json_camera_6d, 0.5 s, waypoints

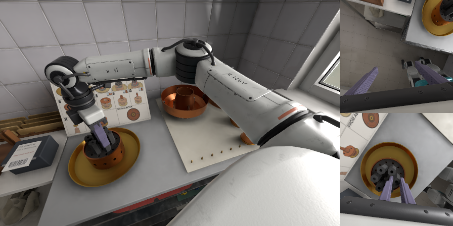R -244 101 474, 0 76 65, 75 43 -51, 23. L -390 227 101, 0 77 64, 77 -41 49, 128. Base. Head -40 40. Camera 1368, 0 -77 -64
{"right": {"position": [-0.244, 0.101, 0.474], "rotation": [0.666, -0.483, 0.568, 0.746, 0.429, -0.509], "gripper": 0.023}, "left": {"position": [-0.390, 0.227, 0.101], "rotation": [-0.636, -0.495, 0.591, 0.771, -0.408, 0.488], "gripper": 0.128}, "base": [0.000, 0.000, 0.000], "head": [-0.690, 0.697]}

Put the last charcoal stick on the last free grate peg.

{"right": {"position": [-0.244, 0.102, 0.475], "rotation": [0.666, -0.483, 0.569, 0.746, 0.430, -0.509], "gripper": 0.038}, "left": {"position": [-0.390, 0.227, 0.101], "rotation": [-0.637, -0.495, 0.591, 0.771, -0.409, 0.488], "gripper": 0.128}, "base": [0.000, 0.000, 0.000], "head": [-0.690, 0.697]}
